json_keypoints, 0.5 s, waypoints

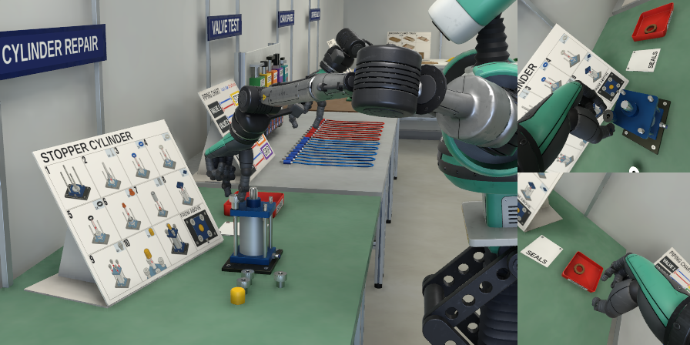R 444 -291 230, 0 0 -100, 100 -1 0, 22, tips 15 22 124, 15 73 126, 7 44 74, -10 40 66, -21 39 59. L 523 131 154, 0 0 -100, -75 66 0, 17, tips 15 -25 125, 15 -69 126, 7 -44 70, -10 -41 65, -21 -39 58. Base. Camera 178 1563 525, 20 -96 -22, -98 -20 0
{"right": {"points": [444.2, -291.2, 350.4, 422.9, -290.6, 230.5, 464.6, -291.1, 230.3], "thumb": [15.3, 21.6, 124.1], "index": [15.4, 72.7, 125.9], "middle": [6.5, 43.8, 73.7], "ring": [-10.3, 40.5, 65.8], "little": [-21.1, 39.0, 59.3]}, "left": {"points": [523.7, 130.8, 273.6, 509.2, 143.2, 153.7, 537.2, 118.7, 153.5], "thumb": [15.1, -24.5, 124.5], "index": [15.0, -69.3, 125.9], "middle": [6.8, -44.2, 69.7], "ring": [-9.8, -40.5, 64.8], "little": [-21.3, -38.7, 57.5]}, "base": [0.0, 0.0, 0.000]}

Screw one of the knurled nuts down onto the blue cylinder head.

{"right": {"points": [444.2, -291.3, 350.3, 423.0, -290.7, 230.4, 464.6, -291.1, 230.3], "thumb": [15.4, 20.2, 124.2], "index": [15.4, 71.8, 125.9], "middle": [6.5, 44.0, 73.6], "ring": [-10.4, 40.6, 65.0], "little": [-21.1, 39.7, 58.5]}, "left": {"points": [523.0, 131.1, 272.8, 504.5, 127.1, 152.8, 541.3, 135.0, 152.8], "thumb": [15.3, -24.7, 124.5], "index": [14.8, -68.5, 125.9], "middle": [6.1, -44.0, 72.9], "ring": [-9.9, -40.7, 65.5], "little": [-21.3, -38.6, 59.2]}, "base": [0.4, 0.0, 0.000]}
